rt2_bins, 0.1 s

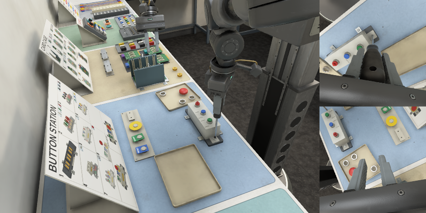R 431 -206 237, 19 52 -83, 94 -34 0, 24. L 361 145 167, 0 0 -100, 78 62 0, 33. Base. Camera 717 589 617, -27 -73 -62, -91 40 -8

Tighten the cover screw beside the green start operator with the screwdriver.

0 128 128 128 128 128 128 199 128 128 128 128 128 83 254 128 128 128
